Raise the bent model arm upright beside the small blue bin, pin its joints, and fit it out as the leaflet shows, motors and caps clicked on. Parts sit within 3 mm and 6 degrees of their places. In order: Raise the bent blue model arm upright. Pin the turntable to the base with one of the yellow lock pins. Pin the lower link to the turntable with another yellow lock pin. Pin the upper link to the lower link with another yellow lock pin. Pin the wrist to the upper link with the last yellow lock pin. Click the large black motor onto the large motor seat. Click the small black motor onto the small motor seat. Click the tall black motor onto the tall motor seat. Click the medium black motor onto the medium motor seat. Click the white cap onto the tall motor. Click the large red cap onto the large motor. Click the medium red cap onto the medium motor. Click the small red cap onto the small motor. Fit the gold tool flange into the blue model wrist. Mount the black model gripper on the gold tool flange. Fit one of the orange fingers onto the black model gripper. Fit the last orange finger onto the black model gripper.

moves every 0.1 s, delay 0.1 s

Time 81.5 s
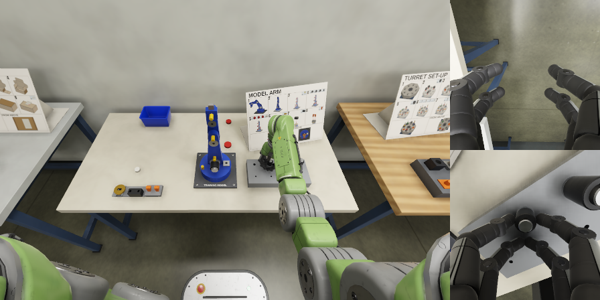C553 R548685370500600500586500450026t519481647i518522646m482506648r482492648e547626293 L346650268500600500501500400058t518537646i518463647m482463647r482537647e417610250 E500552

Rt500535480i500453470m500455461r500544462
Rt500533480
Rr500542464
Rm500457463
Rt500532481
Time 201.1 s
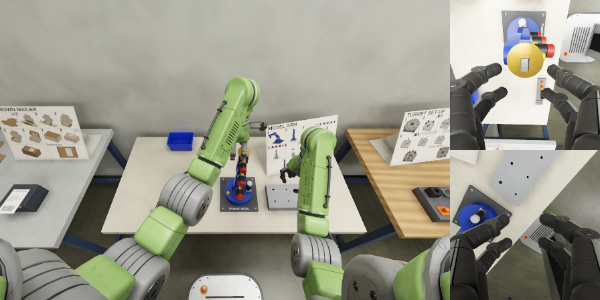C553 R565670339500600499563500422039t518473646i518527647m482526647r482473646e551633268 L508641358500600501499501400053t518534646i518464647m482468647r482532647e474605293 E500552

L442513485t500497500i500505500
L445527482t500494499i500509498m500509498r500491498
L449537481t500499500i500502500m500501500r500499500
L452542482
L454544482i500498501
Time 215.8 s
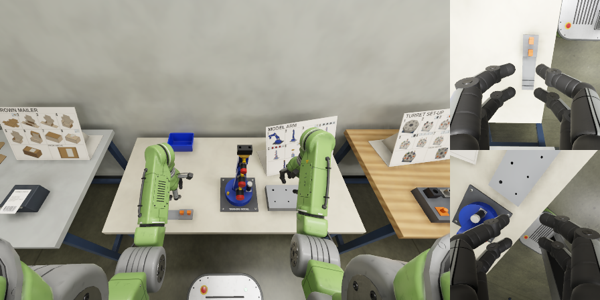C553 R565672339500600499563500422039t518473646i518527647m482526647r482473646e551635268 L443690338500600499501499400026t518521647i518479647m482479647r482521646e447637262 E500552

L478553487501501501500
L491557491501502501500
L501557493
L506548495501502500500
L507536496
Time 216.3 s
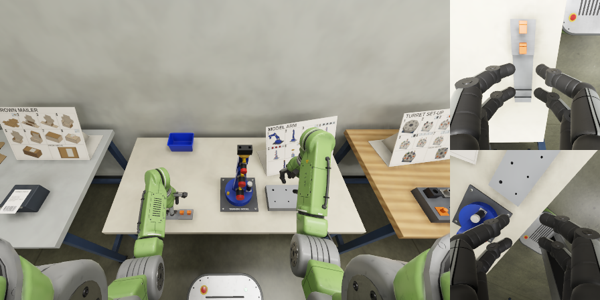C553 R565672339500600499563500422039t518473646i518527647m482526647r482473646e551635268 L436719333500600499498499400026t518521647i518479647m482479647r482521646e446643258 E500552

L505519498
hold
hold
hold
hold
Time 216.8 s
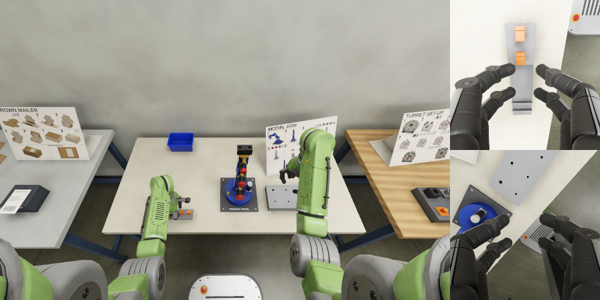C553 R565672339500600499563500422039t518473646i518527647m482526647r482473646e551635268 L438726332500600499497499400026t518521647i518479647m482479647r482521646e446645258 E500552

hold
hold
L501499501
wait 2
L500500499
hold
L500505500
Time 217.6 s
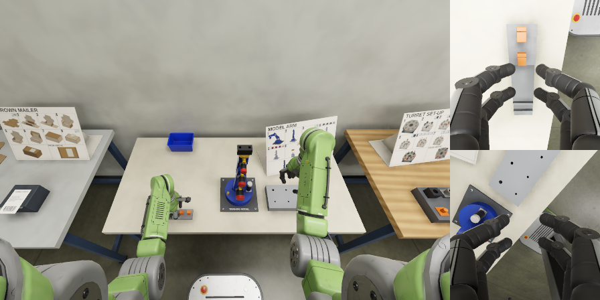C553 R565672339500600499563500422039t518473646i518527647m482526647r482473646e551635268 L438726332500600500497500400026t518521647i518479647m482479647r482521646e446645258 E500552

L500515502500498500500
L500520502
L500518502501498500500
L500515500t500495500i500505500m500505500r500495500
L500514498
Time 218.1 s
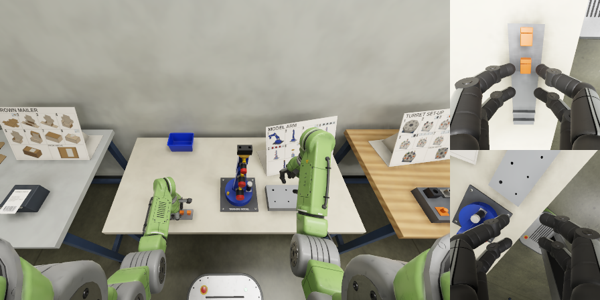C553 R565672339500600499563500422039t518473646i518527647m482526647r482473646e551635268 L438734334500600500500500400026t518521647i518479647m482479647r482521646e446645261 E500552

L500510499t500495500i500505500m500506500
Lt500495500i500505500m500506500r500495500
Lt500495500i500505500m500506500r500495500
Lt500495500i500505500m500506500r500495500
Lt500500499i500501500m500506500r500495500
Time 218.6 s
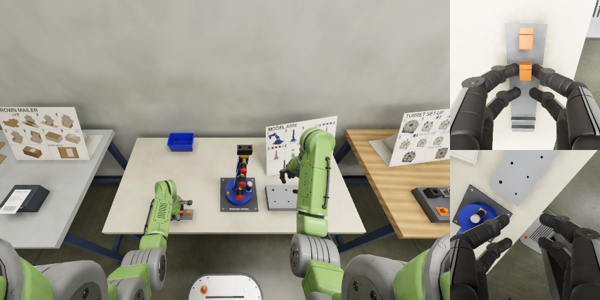C553 R565672339500600499563500422039t518473646i518527647m482526647r482473646e551635268 L438738333500600500500500400012t518513647i518486647m482488647r482513647e445645263 E500552

Lt500500499i500500499m500506499r500495500
Lm500506499r500495500
Lm500504500r500495500
Lt500497499i500506498m500505498r500495498
Lt500488495i500518492m500516491r500484491
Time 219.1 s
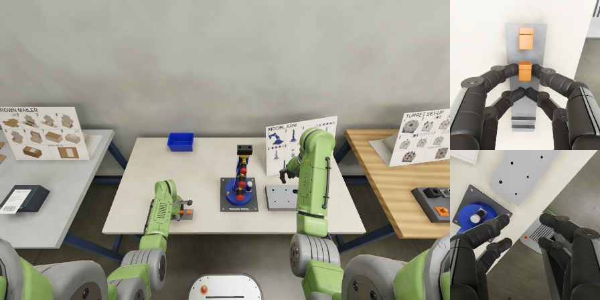C553 R565672339500600499563500422039t518473646i518527647m482526647r482473646e551635268 L438738333500600500500500400013t518514646i518485647m482494647r482508647e445645262 E500552

Lt500481490i500529485m500527482r500473483
Lt500478489i500531483m500529481r500471481
hold
hold
L500488499
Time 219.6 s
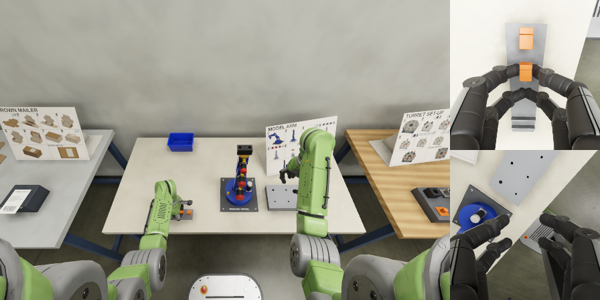C553 R565672339500600499563500422039t518473646i518527647m482526647r482473646e551635268 L438738333500600500500500400008t518512646i518488646m482496645r482506645e445645263 E500552

L499477499
L499470499500502500500
L498467499499506500500
L495455501499517500500
L493443502500528500500
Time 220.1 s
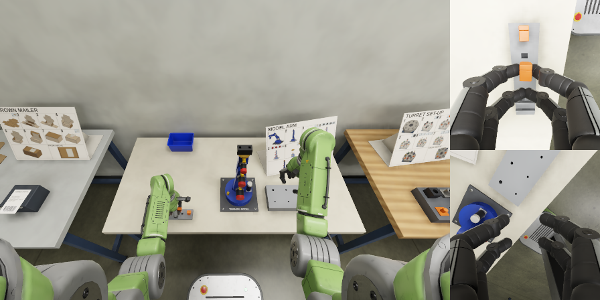C553 R565672339500600499563500422039t518473646i518527647m482526647r482473646e551635268 L437724334500600500493500400008t518512646i518488646m482496645r482506645e446645259 E500552

L498437503499535500500
L506437505499539500500
L519442509499541500500
L530446512499541500500
L538450514498541501500
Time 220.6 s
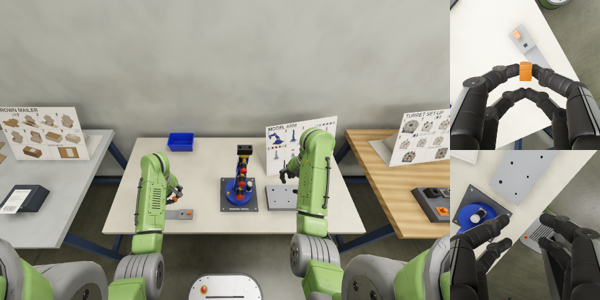C553 R565672339500600499563500422039t518473646i518527647m482526647r482473646e552635268 L441693337500600501433501426008t518512646i518488646m482496645r482506645e446639259 E500552

L542453515498541500500
L544454516499540500500
L544454515499540500500
L543453515499542499500
L541453515499544499500
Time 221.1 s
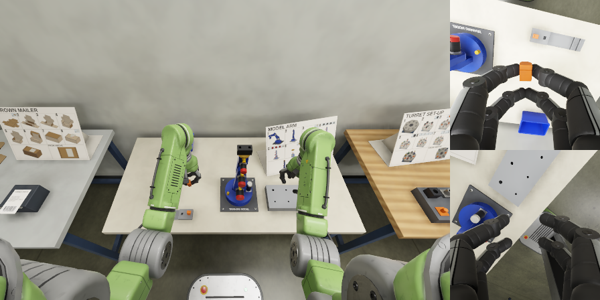C553 R565672339500600499563499422039t518473646i518527647m482526647r482473646e551635268 L461671344499600500401499483008t518512646i518488646m482496645r482506645e451627270 E500552

L540453514499545499500
L538452513500547500500
L536453513500548500500
Re500501501 L535454512500548499500e517452519
L538457511499546499500
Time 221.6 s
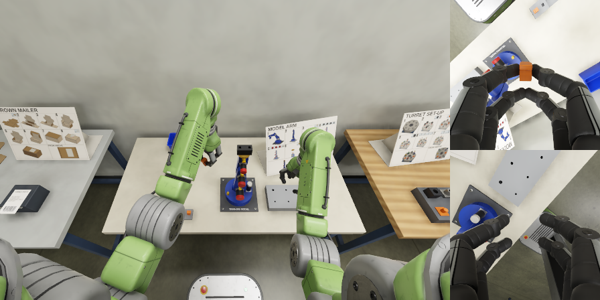C553 R565672339500600499563500422039t518473646i518527647m482526647r482473646e551635268 L484644353498600500427499569008t518512646i518488646m482496645r482506645e460607282 E500552

L543461510500543499500
L545471509500535500500
L545480507500527500500
L546488505500520500500e528490517
L546494503500515500500t500479489i500529484
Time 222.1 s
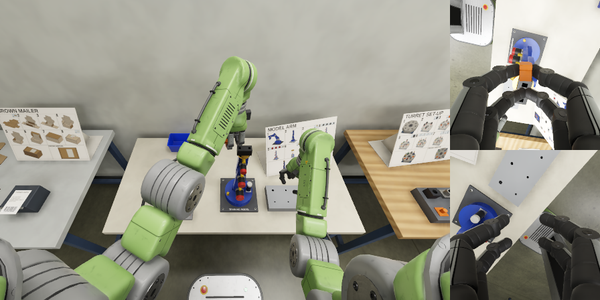C553 R565673339500600499563500422039t518473646i518527647m482526647r482473646e551636268 L507629358498600499484501599008t518512646i518488646m482496645r482506645e472587291 E500552

L541499502501511500500
L533503502501508500500
L519510500501505499500
L506513500
L499511499
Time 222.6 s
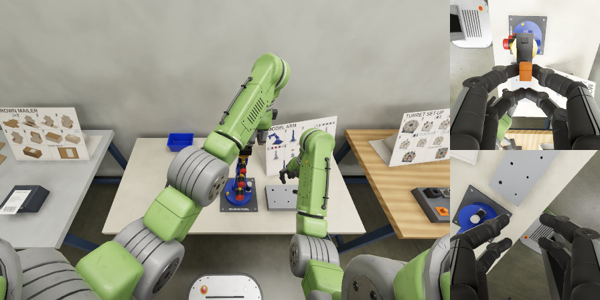C553 R565672339500600499563500422039t518473646i518527647m482526647r482473646e550636268 L524630359497600500501501600008t518512646i518488646m482496645r482506645e483585297 E500552

hold
hold
hold
hold
hold
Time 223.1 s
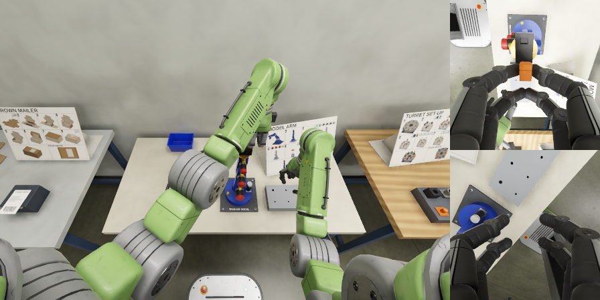C553 R565672339500600499563500422039t518473646i518527647m482526647r482473646e551636268 L524632359498600500500500600008t518512646i518488646m482496645r482506645e484587297 E500552

L498500498
L497499497
hold
hold
hold
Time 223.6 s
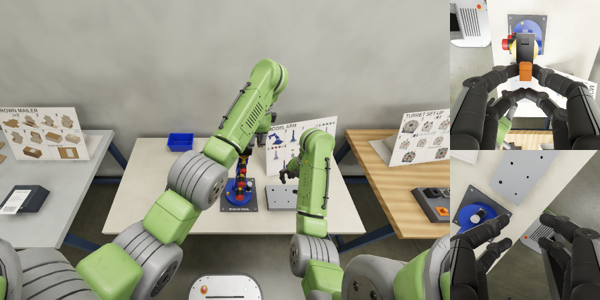C553 R565672339500600499563500422039t518473646i518527647m482526647r482473646e551636268 L524632359498600500500500600008t518512646i518488646m482496645r482506645e483588296 E500552

hold
L502500498
L503500498500500501500
L502500498
hold
hold
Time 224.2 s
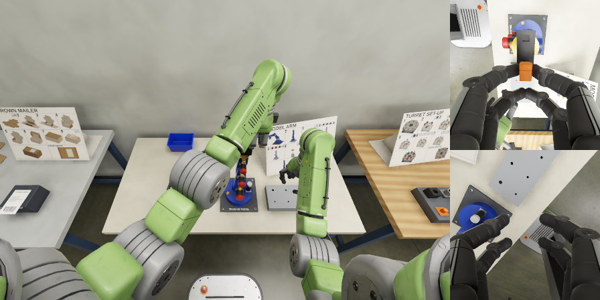C553 R565672339500600499563500422039t518473646i518527647m482526647r482473646e551636268 L525632359497600500500500600008t518512646i518488646m482496645r482506645e484587296 E500552

L498499499
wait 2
L498501499500500499500
L498502499
L498503498500501499500
L499503498
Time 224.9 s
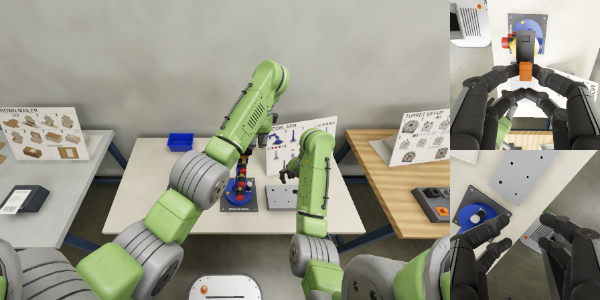C553 R565672339500600499563500422039t518473646i518527647m482526647r482473646e551636268 L525633359497600500500500600008t518512646i518488646m482496645r482506645e484588296 E500552

hold
L499500499
hold
hold
L498501498
L498504498501499499500
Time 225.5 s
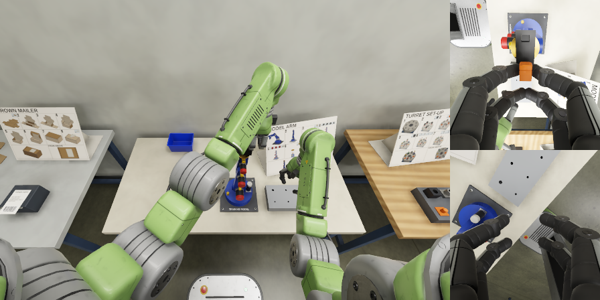C553 R565672339500600499563500422039t518473646i518527647m482526647r482473646e551636268 L525634359498600500501500600008t518512646i518488646m482496645r482506645e484589296 E500552

L498505498
L499505498
L499503499
hold
hold
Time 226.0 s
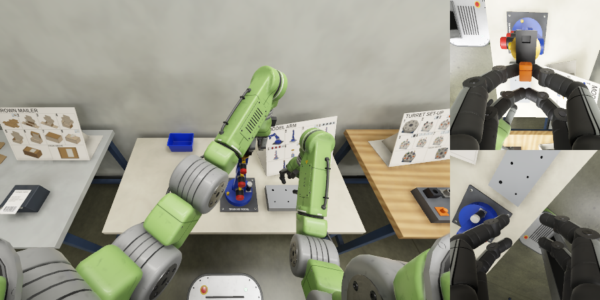C553 R565672339500600499563500422039t518473646i518527647m482526647r482473646e551636268 L525636359499600501500499600008t518512646i518488646m482496645r482506645e484591296 E500552

L499501499t500484492i500522490m500522487r500478488
L499500499t500494498i500508498m500508497r500492497
Lt500501500i500499500m500499500r500501500
Lt500501500m500499500
Lt500502499i500499499m500499499r500501499
Lt500502500i500499500m500498500r500502500
Lt500506500i500495500m500493500r500507500
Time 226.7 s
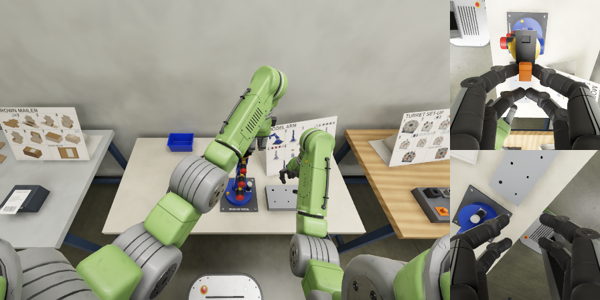C553 R565672339500600499563500422039t518473646i518527647m482526647r482473646e551636268 L525636359498600501500500600012t518514646i518486646m482494646r482508646e484591296 E500552

Lt500508501i500492501m500487501r500511501
Lt500506501i500494501m500488501r500510501
Lt500502500i500497500
Lm500496500r500503500
Lt500499500m500498500r500502500
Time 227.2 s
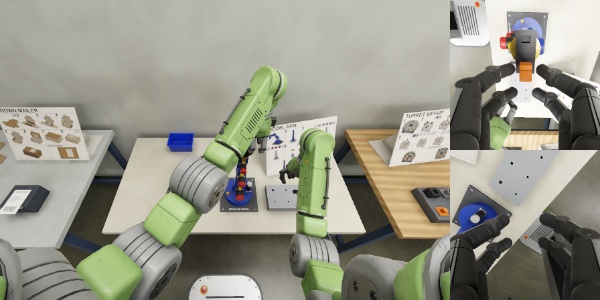C553 R565672339500600499563500422039t518473646i518527647m482526647r482473646e551636268 L525636359499600501500499600027t518522646i518479647m482481647r482519647e484591296 E500552

L498497498
L498489498
L495480498500498500500
L480480497500490499500
L461485496499481499500
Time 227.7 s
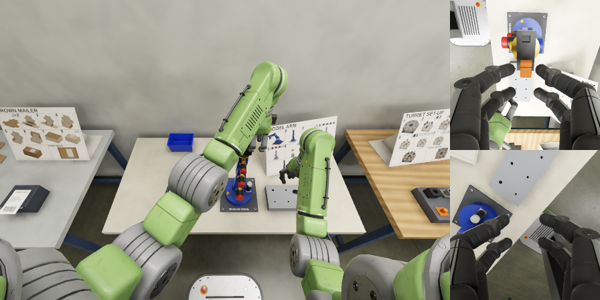C553 R565672339500600499563500422039t518473646i518527647m482526647r482473646e551636268 L525633359499600501500499600026t518521646i518479646m482480647r482521647e483588296 E500552

L445494494499472499500
L438501492499466500500
L438515490499461500500e468517483
L443526488499456500500e470522481
L451539486499453501500e475529480
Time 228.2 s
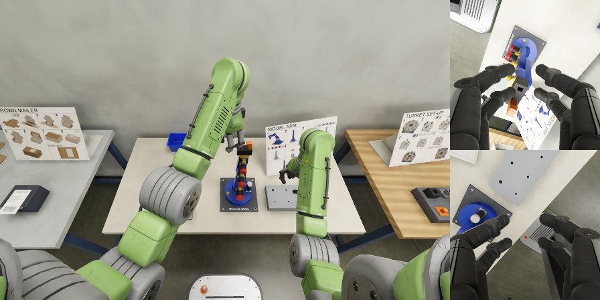C553 R565672339500600499563500422039t518473646i518527647m482526647r482473646e551635268 L499630356501600501450500587026t518521646i518479646m482479647r482521647e468593289 E500552

L458546485499453501500
L462550485499454501500
Re500499501 L462550485499455501500e483538480
L461550484499457500500
L460548484499459500500
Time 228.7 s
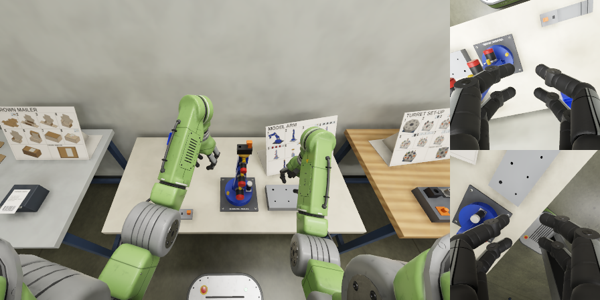C553 R565671339500600499563500422039t518473646i518527647m482526647r482473646e551635268 L476652349500600500402500521026t518521646i518479646m482479647r482521647e457611277 E500552

L459546483500462501500
L458545483500465501500
L457544483500466500500
L457544484500466500500
L459546483500466501500
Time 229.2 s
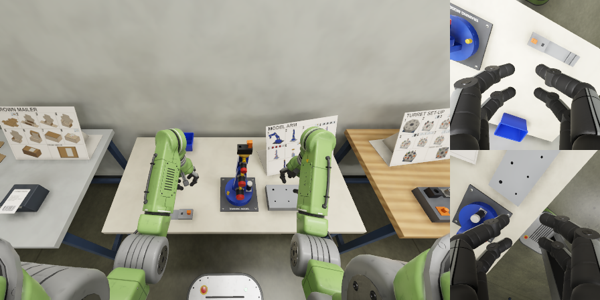C553 R565671339500600499563500422039t518473646i518527647m482526647r482473646e551634268 L454677342501600500411501454026t518521646i518479646m482479647r482521647e449629266 E500552

L463548484500465501500
L475552485500464501500
L489556487500464501500
L507558489501466501500e502512491
L519555493501469502500
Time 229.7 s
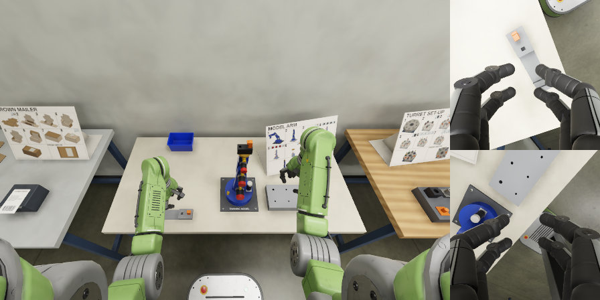C553 R565671339500600499563500422039t518473646i518527647m482526647r482473646e552634268 L439704334501600499457499410026t518521646i518479646m482479647r482521647e446640258 E500552

L522546495501475501500
L518534496502482501500
L511518497502490500500
hold
hold
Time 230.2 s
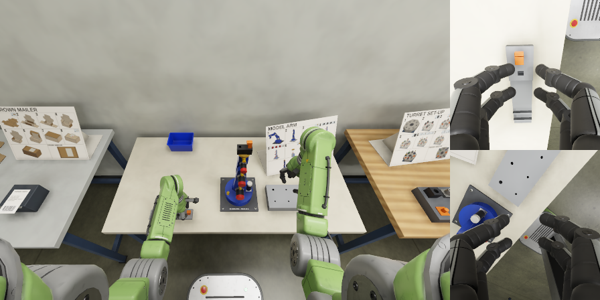C553 R565671339500600499563500422039t518473646i518527647m482526647r482473646e551635268 L447726331499600499496499400026t518521646i518479646m482479647r482521647e447644257 E500552

hold
hold
hold
L501499501
hold
hold
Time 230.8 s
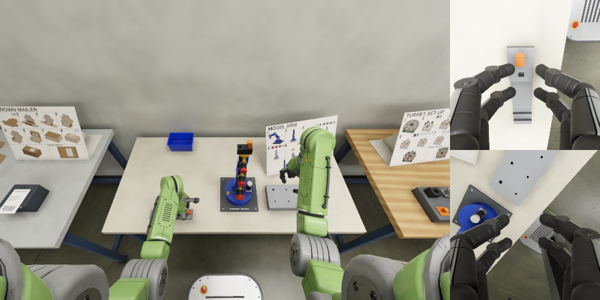C553 R565671339500600499563500422039t518473646i518527647m482526647r482473646e551635268 L447726332500600500497500400026t518521646i518479646m482479647r482521647e448644257 E500552

hold
L500510502499498500500
L499519505499497500500
L499520504500497500500
L499516501t500498500i500502500m500503500r500497500
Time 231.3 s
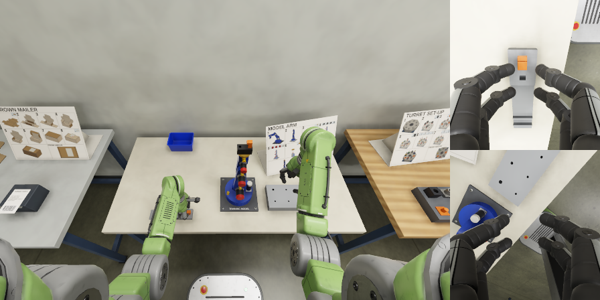C553 R565671339500600499563500422039t518473646i518527647m482526647r482473646e551635269 L447730333500600499499499400026t518521646i518479646m482479647r482521647e448644260 E500552

L499514499t500496500i500504500m500505500r500495500
L500512499t500496500m500505500r500495500
L500508499500500500500t500496500i500504500m500505500r500495500
Lt500496500i500504500m500505500r500495500
Lt500496500i500504500m500505500r500495500
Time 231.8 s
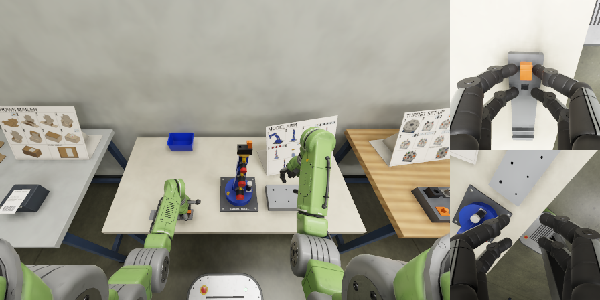C553 R565671339500600499563500422039t518473646i518527647m482526647r482473646e551635268 L447737334500600499500499400018t518516646i518483646m482484647r482516647e448644263 E500552

L500499499t500496500i500504500m500505500r500495500
Lt500495500i500504500m500506500r500494500
Lt500501500i500499500m500506500r500494500
Lm500506500r500494500
Lt500494498i500508497m500506497r500494497
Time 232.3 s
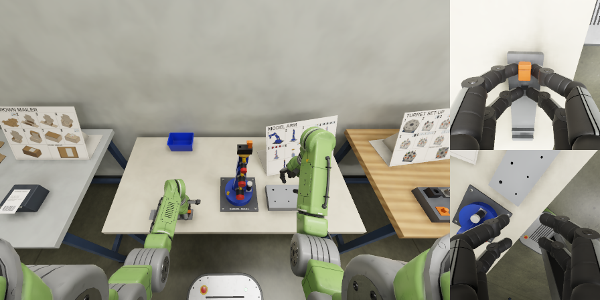C553 R565671339500600499563500422039t518473646i518527647m482526647r482473646e551635268 L447737333500600499500499400012t518513647i518485647m482492647r482508647e447644263 E500552

Lt500484494i500521492m500517490r500483490
Lt500478489i500530484m500527482r500473482
Lt500477488i500532482m500529481r500471481
Li500532482
hold
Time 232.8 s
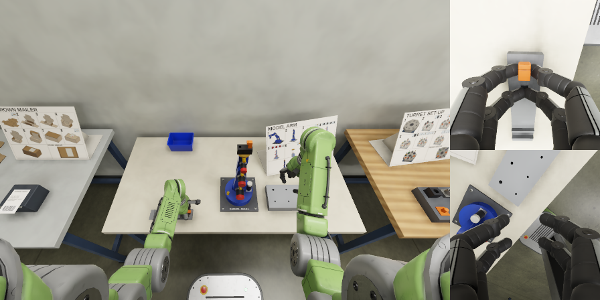C553 R565671339500600499563500422039t518473646i518527647m482526647r482473646e551635268 L447737333500600499500499400008t518511646i518487646m482495645r482505645e447644263 E500552

hold
L500488499
L500477499
L499472499
L496470499
L488461501
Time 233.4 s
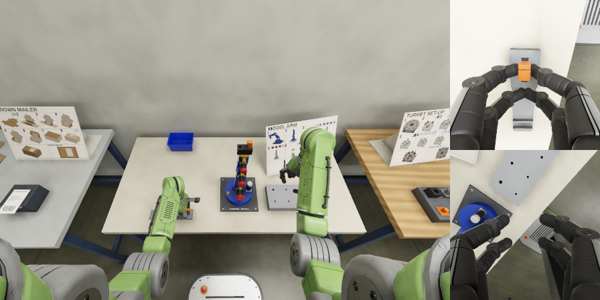C553 R565671339500600499563500422039t518473646i518527647m482526647r482473646e551635268 L447730333500600499500499400008t518510646i518487646m482495645r482505645e447644260 E500552

L480450502
L479444503
L485442504
L500442507
L515444510
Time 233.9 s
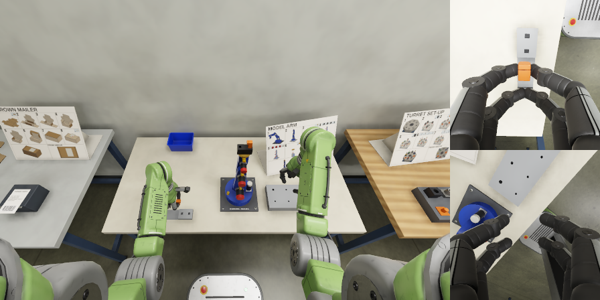C553 R565671339500600499563500422039t518473646i518527647m482526647r482473646e552635268 L439704335500600500500500400008t518510646i518487646m482495645r482505645e446640258 E500552

L529449513
L537453515
L541455515
L542456514
L542455515
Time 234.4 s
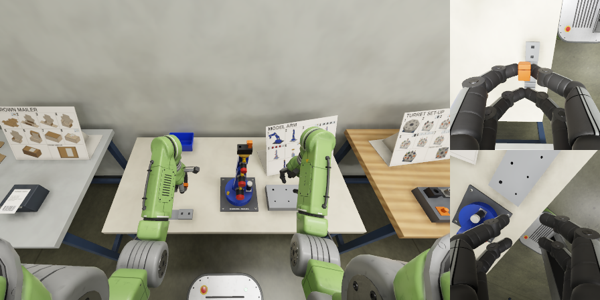C553 R565671339500600499563500422039t518473646i518527647m482526647r482473646e551635268 L454678341499600500500500400008t518510646i518487646m482495645r482505645e449632266 E500552

Re500501501 L541456514e515467524
L539455514
L538454513
L537453513
L536451513
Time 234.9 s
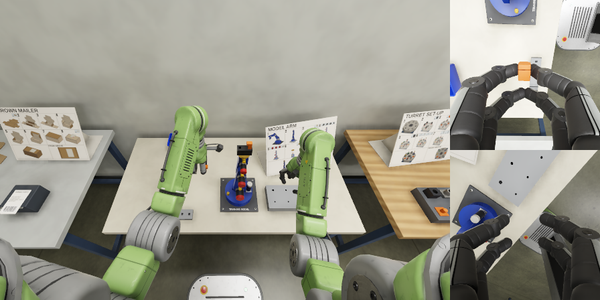C553 R565672339500600499563500422039t518473646i518527647m482526647r482473646e551636268 L475656349499600499500499400008t518510646i518487646m482495645r482505645e457618279 E500552

L536451513
L536454512
L537460511501500499500
L537469509502501499500
L534483507503501499500
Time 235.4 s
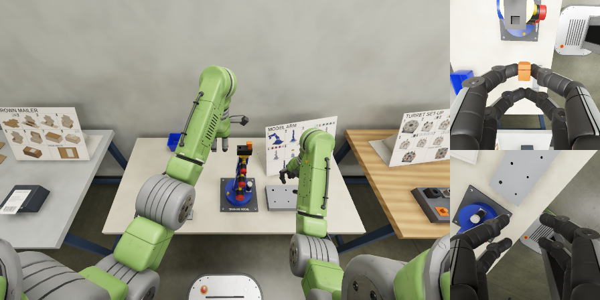C553 R565672339500600499563500422039t518473646i518527647m482526647r482473646e551636268 L495632356499600499500499400008t518510646i518487646m482495645r482505645e467596290 E500552

L529495505503500498500
L517506502
L505512499
L499509498
hold
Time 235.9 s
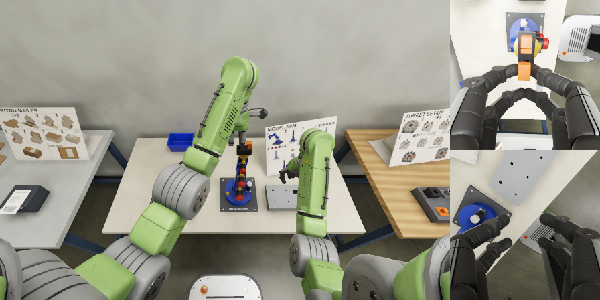C553 R565672339500600499563500422039t518473646i518527647m482526647r482473646e551636268 L507630359501600502500502400008t518510646i518487646m482495645r482505645e474596294 E500552

hold
hold
L499500499
hold
L498500499
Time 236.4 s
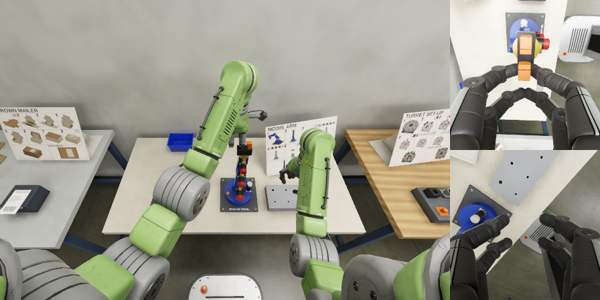C553 R565672339500600499563500422039t518473646i518527647m482526647r482473646e551636268 L507631359501600502500502400008t518510646i518487646m482495645r482505645e474598294 E500552

L496501498500501498500
L496503498
L497504498500500499500
L498504498e499501499
L499504499e498500499
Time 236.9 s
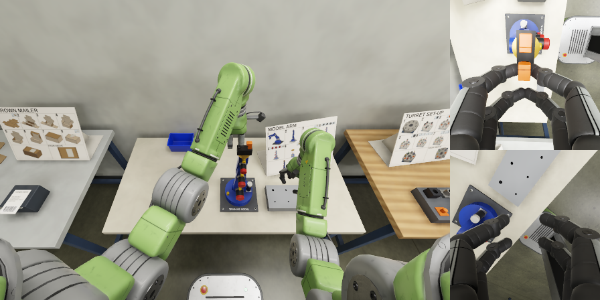C553 R565672339500600499563500422039t518473646i518527647m482526647r482473646e551636268 L507633359503600502499502400008t518510646i518487646m482495645r482505645e473599294 E500552

L499502499e499500500
L499501499e499501500
hold
hold
hold
hold
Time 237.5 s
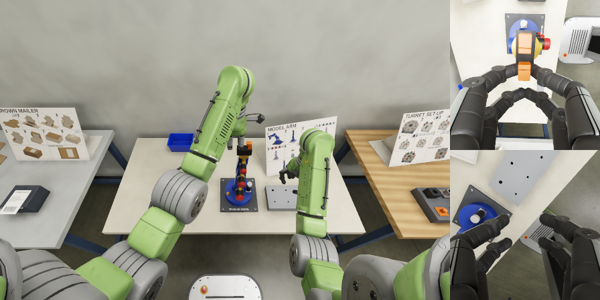C553 R565673339500600499563500422039t518473646i518527647m482526647r482473646e551636268 L506634359503600502499502400008t518510646i518487646m482495645r482505645e473600293 E500552

hold
L498499498
hold
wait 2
L499502498
L499504499
